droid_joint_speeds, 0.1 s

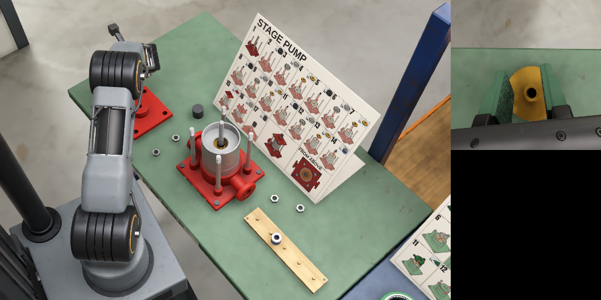R joints -58 55 84 77 36 63, 286 573 50, -26 67 -70, 93 37 1, 33. Torso joints 498. Base. Camera 45 -479 1254, 27 46 -85, 88 -48 2

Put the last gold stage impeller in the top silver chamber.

[0.00, 0.14, -0.06, 0.11, -0.02, -0.13, 0.65, 0.000, 0.000, 0.000, 0.00]
